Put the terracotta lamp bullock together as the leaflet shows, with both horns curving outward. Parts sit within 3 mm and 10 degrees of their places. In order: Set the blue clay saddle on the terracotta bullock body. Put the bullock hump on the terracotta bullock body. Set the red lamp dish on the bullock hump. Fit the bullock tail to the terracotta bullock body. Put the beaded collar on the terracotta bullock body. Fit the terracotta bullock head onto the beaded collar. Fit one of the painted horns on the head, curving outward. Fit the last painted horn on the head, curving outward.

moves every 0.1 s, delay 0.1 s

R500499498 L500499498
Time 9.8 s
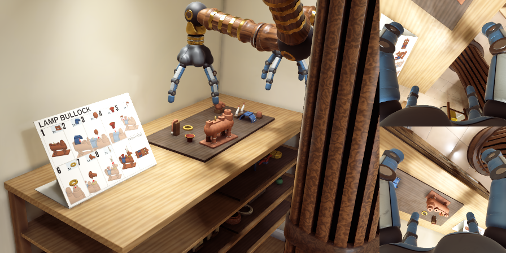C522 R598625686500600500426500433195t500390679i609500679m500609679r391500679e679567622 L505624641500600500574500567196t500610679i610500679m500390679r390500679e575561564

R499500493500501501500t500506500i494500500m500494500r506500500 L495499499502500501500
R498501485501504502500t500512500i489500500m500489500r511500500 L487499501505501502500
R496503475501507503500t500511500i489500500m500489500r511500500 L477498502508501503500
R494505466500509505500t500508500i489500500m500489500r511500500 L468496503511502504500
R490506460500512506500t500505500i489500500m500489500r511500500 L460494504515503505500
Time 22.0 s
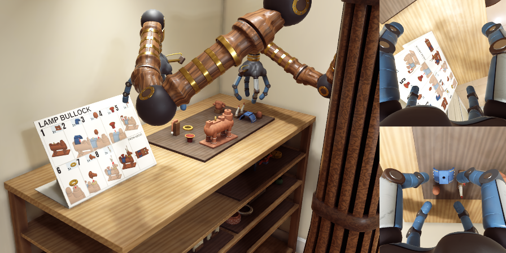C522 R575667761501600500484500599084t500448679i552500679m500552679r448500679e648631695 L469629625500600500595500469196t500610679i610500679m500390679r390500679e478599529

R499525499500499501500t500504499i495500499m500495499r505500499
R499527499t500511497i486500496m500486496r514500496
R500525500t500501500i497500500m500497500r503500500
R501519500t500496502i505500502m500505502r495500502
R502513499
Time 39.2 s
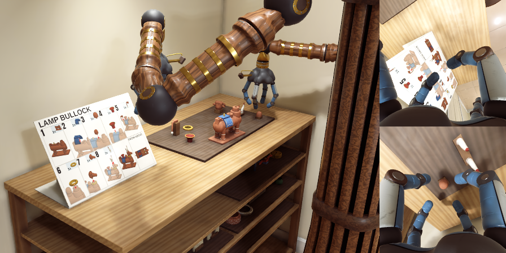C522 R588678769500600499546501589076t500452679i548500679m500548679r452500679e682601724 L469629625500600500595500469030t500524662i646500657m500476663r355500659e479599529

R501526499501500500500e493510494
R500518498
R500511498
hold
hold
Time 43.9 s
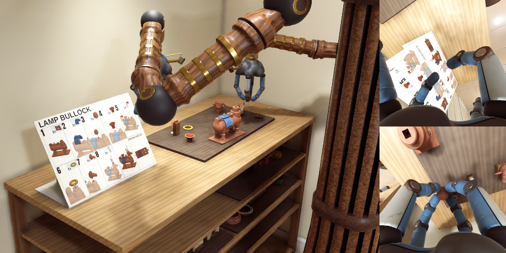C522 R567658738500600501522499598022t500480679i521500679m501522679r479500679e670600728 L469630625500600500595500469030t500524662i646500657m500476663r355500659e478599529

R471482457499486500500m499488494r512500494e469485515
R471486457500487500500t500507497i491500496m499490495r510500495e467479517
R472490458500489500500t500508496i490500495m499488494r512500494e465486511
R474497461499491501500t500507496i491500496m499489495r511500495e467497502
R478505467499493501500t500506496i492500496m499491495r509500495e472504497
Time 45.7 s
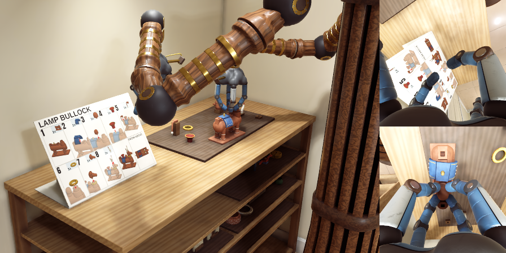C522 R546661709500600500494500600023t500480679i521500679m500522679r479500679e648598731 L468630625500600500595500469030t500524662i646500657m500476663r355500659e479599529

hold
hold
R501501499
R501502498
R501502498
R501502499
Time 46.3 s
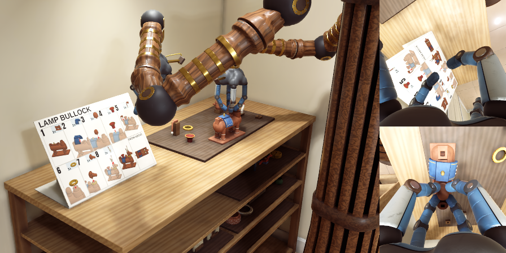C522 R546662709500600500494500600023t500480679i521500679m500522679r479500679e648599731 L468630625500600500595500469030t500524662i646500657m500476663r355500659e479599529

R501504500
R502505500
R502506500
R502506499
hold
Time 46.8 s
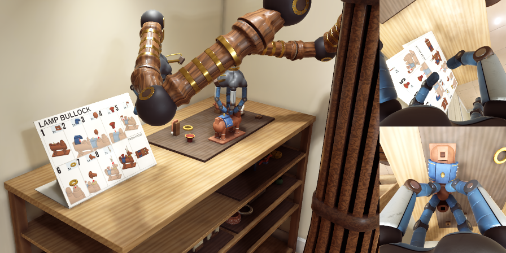C522 R546664709500600500494500600023t500480679i521500679m500522679r479500679e648600730 L468630625500600500595500469030t500524662i646500657m500476663r355500659e479599529

Rm499490495r509499495
hold
Ri492500496m499489494r511500494
Rt500505498i493500497m499491496r508500496
Rt500502499i498500499m500497499r503500499
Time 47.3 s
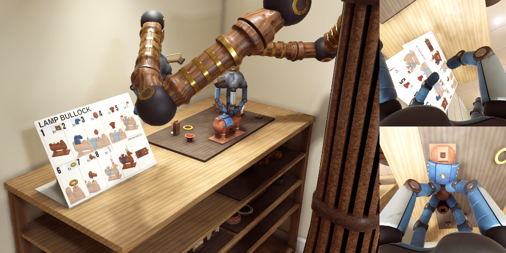C522 R546665709500600500494500600022t500480678i521500678m500522679r479500679e648600730 L468630625500600500595500469030t500524662i646500657m500476663r355500659e479599529

R501500500t500499500i501500500m500501500r499500500
Rt500498500i502500500m500501500r499500500
R501499499t500498500i502500500m500502500r498500500
R502494499t500497500i503500500m500502500r498500500
R502487499t500494500i506500500m500505500r495500500
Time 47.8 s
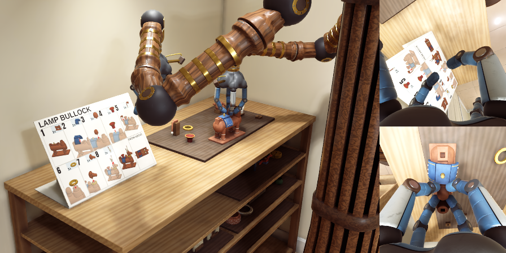C522 R546665709500600500494500600027t500478679i523500679m500524679r476500679e648600730 L468630625500600500595500469030t500524662i646500657m500476663r355500659e479599529

R500478499t500489500i511500500m500510499r490500499e495490507
R496472498t500486501i514500501m500513500r487500500e490487508 L502499499
R487476495t500490500m500510500e480489505
R475485490t500495500i506500500e469493501
R464496486e458495497
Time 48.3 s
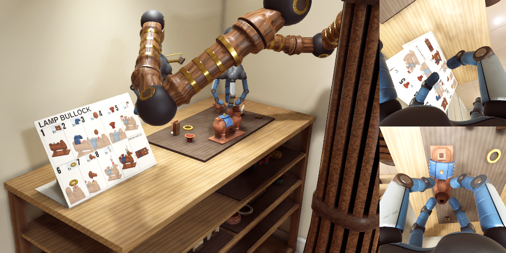C522 R543654708500600500494500600054t500463679i537500679m500537679r464500679e644596732 L469629625500600500595500469030t500524662i646500657m500476663r355500659e479599529

R456506483r499500500e453497492
R454515481500501501500e452499487
R454521482
R458527483501501501500
R462532484
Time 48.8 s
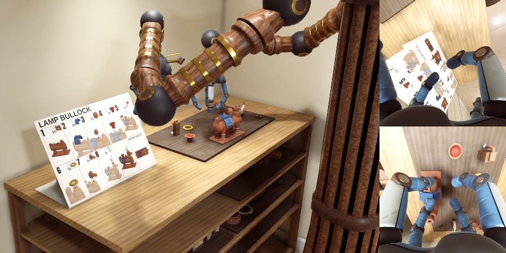C522 R519659699501600499495501600057t500461679i539500679m500539679r462500679e620594727 L468630625500600500595500469030t500524662i646500657m500476663r355500659e479599529

R469536487e470505480
R477536491e478506482
R486533495500501502500e487508485
R494529497e493509489
R499522500
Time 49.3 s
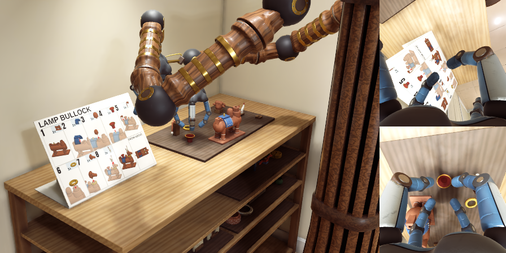C522 R503677693501600500496500600057t500461679i539500679m500539679r462500679e604597717 L468630625500600500595500469030t500524662i646500657m500476663r355500659e479599529

R502515500
R502507500
hold
hold
hold
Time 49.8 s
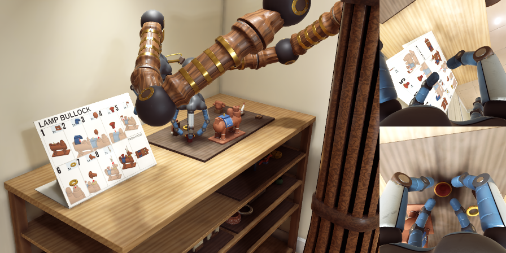C522 R503685693500600500497500600057t500461679i539500679m500539679r462500679e604600715 L468630625500600500595500469030t500524662i646500657m500476663r355500659e479599529

R502507500
R502512501
R501509500
R501502500
hold
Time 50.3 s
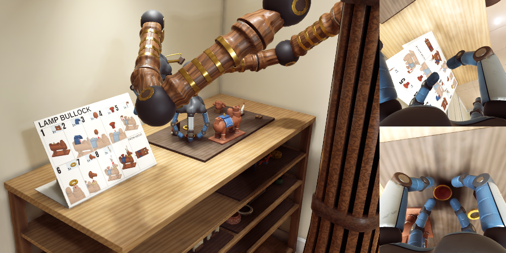C522 R502688693500600500496500600057t500461679i539500679m500539679r462500679e604601713 L468630625500600500595500469030t500524662i646500657m500476663r355500659e479599529

hold
R502500500t500503500i498500500m500497500r503500500
R502501500t500508500i492500500m500492500r509500500
Rt500503500i498500500m500499500r502500500
Rt500504499i494500498m500493498r507500498
Rt500502500i498500500m500497500r503500500
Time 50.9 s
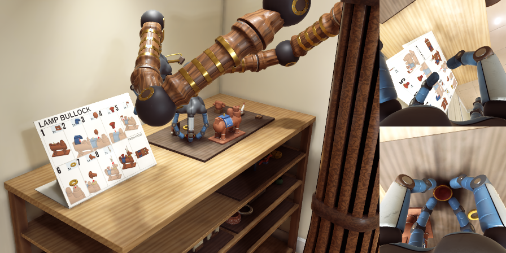C522 R503689693500600500496500600048t500467679i535500679m500534679r467500679e604602713 L468630625500600500595500469030t500524662i646500657m500476663r355500659e479599529

Rt500504500i496500500m500496500r505500500
Rt500504501i497500501m500497501
Rt500503500i496500500m500497500
R501493500t500501499i498500499m500497499r503500499
R501486500t500504498i494500497m500493497r507500497
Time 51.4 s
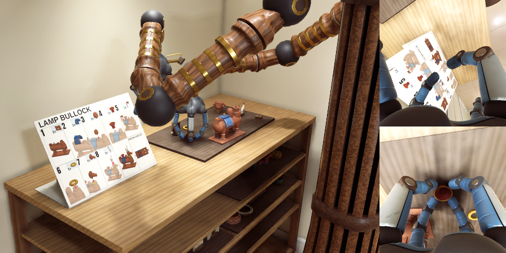C522 R503689693500600500496500600039t500471679i530500679m500530679r471500679e604602713 L468630625500600500595500469030t500524662i646500657m500476663r355500659e479599529

R503477500t500505497i492500496m500491495r510500495e499490507
R507470501e502488511
R514462504500499500500t500504499i494500498m500495498r506500498e509489515
R522459505e515491517
R531459507e522492518
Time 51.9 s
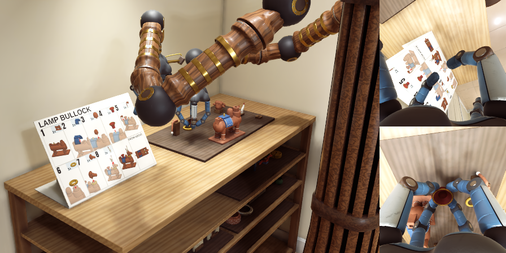C522 R506673694499600500496500600023t500477676i522500675m500520674r481500675e607598719 L468630625500600500595500469030t500524662i646500657m500476663r355500659e479599529

R537461509t500501500r502500500e527493518
R542466510500499499500t500500501i501500501m500501501r500500501e531495518
R544471511t500499501i502500502m500503502r498500502e533497516
R542479510t500498501i503500502e532498512
R538486509t500497501m500504502r495500501
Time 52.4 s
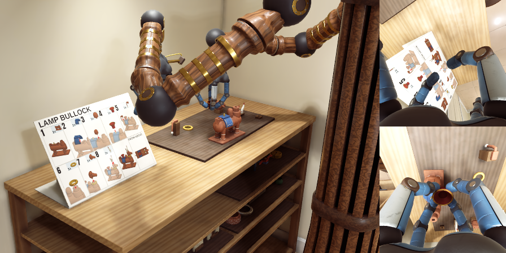C522 R527655699498600500495499600024t500478677i523500677m500521676r480500677e625595729 L469630625500600500595500469030t500524662i646500657m500476663r355500659e479599529

R531497507t500497501r495500501
R524505506500499499500i502500501m500503502
R514510503t500498500r497500501
R505511501m500502501
R501507500
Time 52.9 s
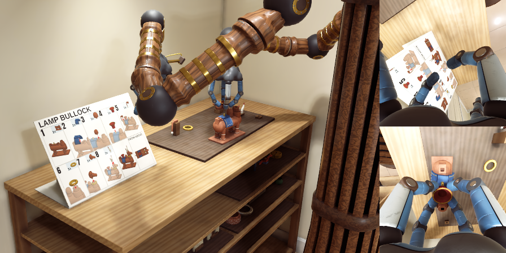C522 R539655701499600500494500600032t500474678i526500678m500525678r475500678e639597730 L469630625500600500595500469030t500524662i646500657m500476663r355500659e479599529

R501502500500500499500
hold
hold
R502505500501500500500m500499499r501500500
R502510500503500501500t500501500e500500500
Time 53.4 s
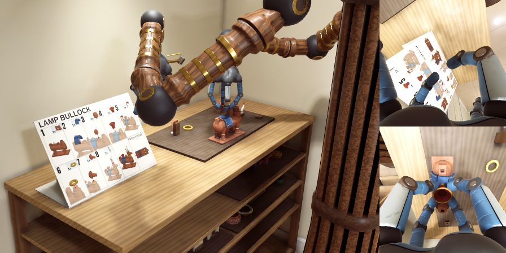C522 R539657702500600501494499600033t500473678i526500678m500526678r474500678e639598730 L468630625500600500595500469030t500524662i646500657m500476663r355500659e479599529

R502510499i499500500
R501506500
R502503500
R502501500i501500500r499500500
Rt500499500m500501500
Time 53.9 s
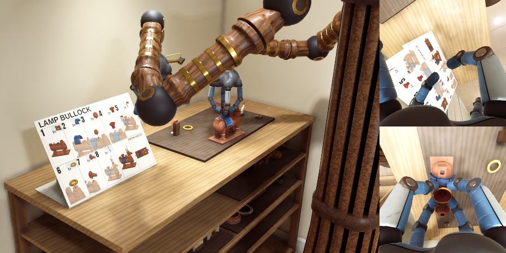C522 R539661702499600503494497600032t500474678i525500678m500525678r475500678e639599730 L468630625500600500595500469030t500524662i646500657m500476663r355500659e479599529

hold
hold
R501501500t500501500i499500500m500499500r501500500
R501503500t500503499i497500498m500497499r503500498
R501505500i496500498m500496498r504500498
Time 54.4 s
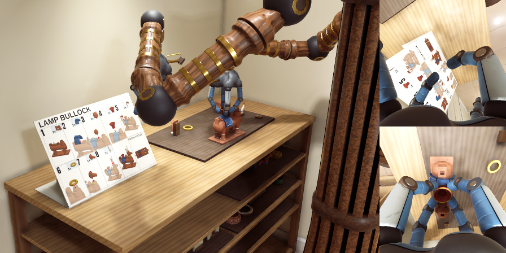C522 R539662702499600503494497600032t500474678i526500678m500526678r474500678e640599729 L468630625500600500595500469030t500524662i646500657m500476663r355500659e479599529

R502504500i497500499m500497499r503500499
R502502500t500499500i500500501m500500501r501500500
Rr499500501
R501500499t500499501i501500501m500502501r498500501
Rt500499501i501500500
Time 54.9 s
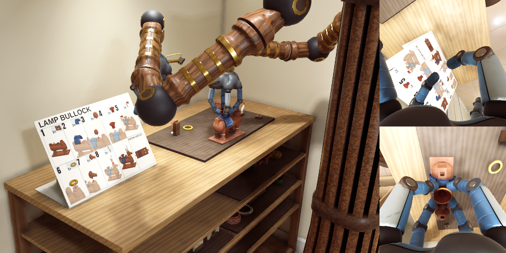C522 R539664702499600503494497600030t500474678i525500678m500524678r476500678e640600729 L468630625500600500595500469030t500524662i646500657m500476663r355500659e479599529

Ri501500500
Rm500501500r499500500
Rt500499500i502500500m500502500r498500500 L502499503e496496503
R502498500t500495501i506500501m500506501r494500501 L503500509e492492506
Rt500491501i509500501m500509501r491500501 L505501516501501500500e486485508
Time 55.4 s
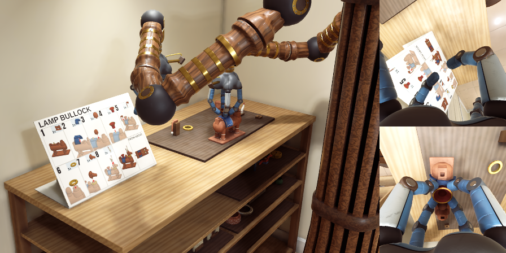C522 R539663702499600503494497600034t500473678i526500678m500526678r474500678e640600729 L469630626500600500595500469030t500524662i646500657m500476663r355500659e478598529

Rt500491501i509500501m500509501r491500501 L507503523502502499500e481477510
R501496500t500494500 L508506531503503499500e476469513
R501490500 L509509538504504499500e474463518
R502483502 L510513542505505498500e480473524
R502475505 L511516545506505498500e491493530
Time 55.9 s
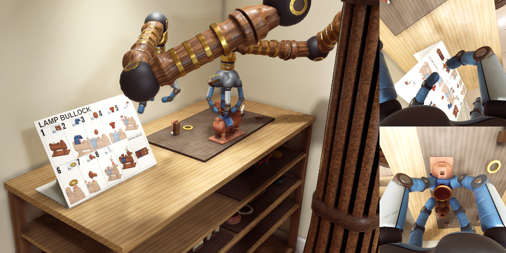C522 R539660702499600503494497600053t500463679i536500679m500536679r464500679e639599729 L472634642502600504593500465030t500524662i646500657m500476663r355500659e467584536

R503474514 L512518547507506498500e499509532
R504478527 L512520547508507497500e503514531
R505486540499499500500 L511521547509507497500e505516529
R505493549 L511522546509507497500e511523529
R505500553500499500500 L511523545508507497500e513524530
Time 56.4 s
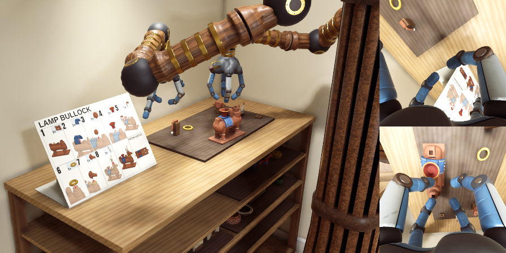C522 R540650716499600502493498600054t500463679i536500679m500536679r464500679e642592734 L477645668509599515589499454030t500524662i646500657m500476663r355500659e466586552

R505504555500499500500 L511524545508507497500e511519531
R506508555500498500500 L510526544507506497500e509514532
R505509554500498500500 L510527544506505497500e510511534
R505510553500498500500 L510527543506504498500e511510535
R505511553500498500500 L510528541505504499500
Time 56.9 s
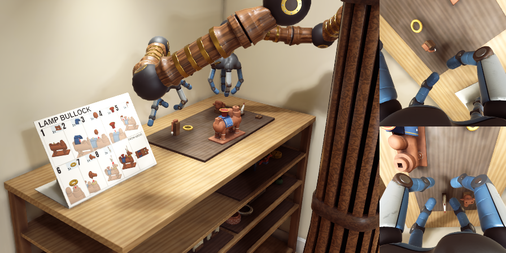C522 R543654746500600501490499599054t500463679i536500679m500536679r464500679e647586738 L483659693518596523583498444030t500524662i646500657m500476663r355500659e471594570

R505511553 L509528537504503499500
R505510553501499501500e491490504 L508527532
R504510550501498501500e487489504 L506526523502501500500
R503508545e484491503 L504525512
R503506538501499500500e483492502 L502522504
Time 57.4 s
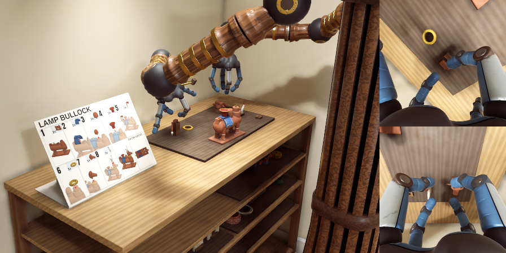C522 R545660775500600499486501599054t500463679i536500679m500536679r464500679e645581740 L487674710521594526580499440030t500524662i646500657m500476663r355500659e478598587

R502503531501499500500 L501516500
R502502523 L500509498
R502500517
R501499510
hold
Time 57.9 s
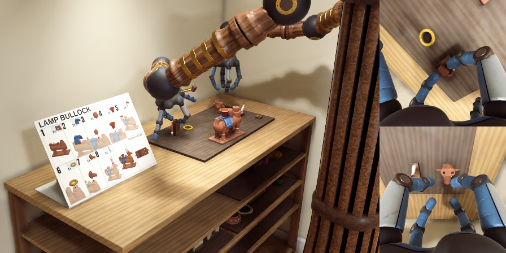C522 R546662790500600499485501599054t500463679i536500679m500536679r464500679e639578741 L487680711521594527580500440030t500524662i646500657m500476663r355500659e480601588

L500500499
hold
hold
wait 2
R500499497
hold
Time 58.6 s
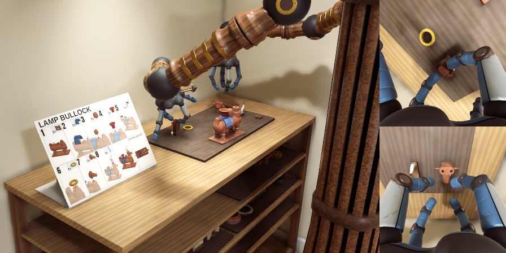C522 R546662790500600500485500599054t500463679i536500679m500536679r464500679e639578741 L487680711521594527580500440030t500524662i646500657m500476663r355500659e480601588

hold
hold
L501500499501500500500t500495501m500506500
L501501498t500489501m500511500
Lt500499499i499500501m500503498r499500499
Lt500498497i494500505m500506495r502500502
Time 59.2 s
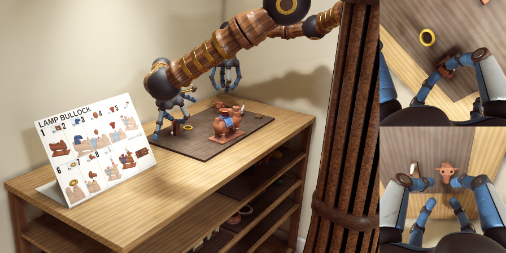C522 R546662790500600500485500599054t500463679i536500679m500536679r464500679e639578741 L487681711521594528580500440021t500519663i646500657m500479664r355500659e480601588

Lt500497495i492500506m500508493r507500506
L501499499t500497498i492500506m500508495r510500508
R500498498 Lt500498499i492500506r510500508
Lt500499500i492500505r508500506
Li492500505r505500504
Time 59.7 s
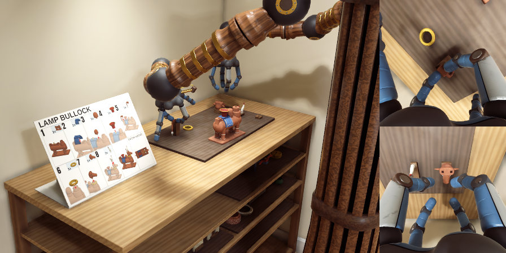C522 R546662790500600500485500599054t500463679i536500679m500536679r464500679e639578741 L487681711521594528580500440017t500517660i636500665m500481663r365500667e480601588

L502497498i492500505
L501492498i492500504m500508495r502500501
L501485498t500499500i493500504m500508495
L501475498i494500504r502500501e492489503
L501467499i495500503r504500502e490485503
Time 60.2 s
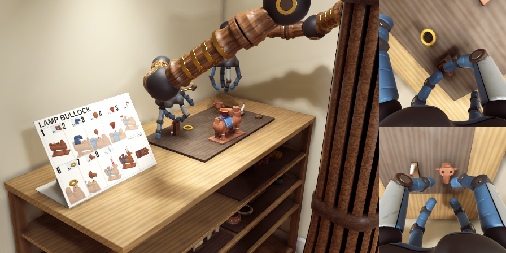C522 R546662790500600500485500599054t500463679i536500679m500536679r464500679e639578741 L487678711521594528580500440010t500516660i624500672m500487659r371500671e480601587

L501457499t500498499i494500503m500502500r505500503e489483504
L503450498i495500503r505500503e488481504
L505446497500501500500t500499500m500501500r505500502e487479504
L509444496t500499503i528500481m500498504r478500484e488479505
L514445494t500502502i528500482m500498502r477500484e489480505
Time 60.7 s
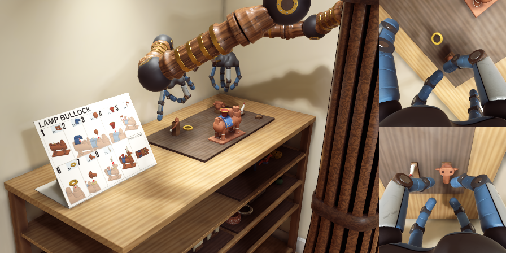C522 R546662790500600500485500599054t500463679i536500679m500536679r464500679e639578741 L488654711520594528580501440006t500514660i617500677m500489659r378500674e473592586

L519448493499502499500t500501502i523500484m500498503r481500486e491481506
L527457490499503499500t500500501m500500501r494500495e494486505
L525472491t500500501m500499501r498500498e497492504
L513489495t500499500m500501500
Lt500497498i499500501m500504497r502500501
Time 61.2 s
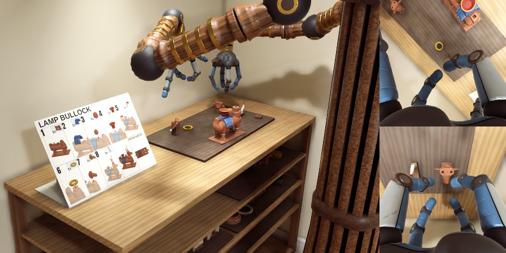C522 R546662790500600500485500599054t500463679i536500679m500536679r464500679e639578741 L499630707521594527578501438009t500515663i645500659m500486662r355500658e468584586

Lt500499500i501500499m500501500r500500499
L499501498501499501500t500501500m500499500r499500499
L498506498502495502500t500506501m500494502
L498513497502491503500t500510500i502500498m500488501
L498520497503487504500t500511501m500487501
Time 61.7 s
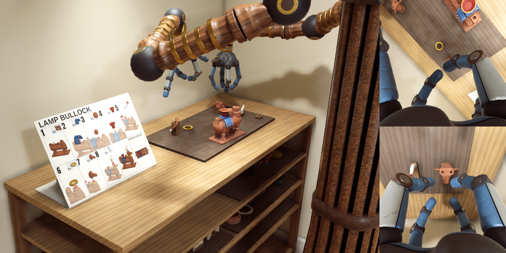C522 R546662790500600500485500599054t500463679i536500679m500536679r464500679e639578741 L498631707519594528580502440010t500515662i644500659m500486662r354500657e469585585

L498524498504484505500t500508500i503500497
L498526498504482506500e510520492
L498526498504482507500t500501500e511518495
L498526498503482508500e513519497
L499525499503483508500e514520501
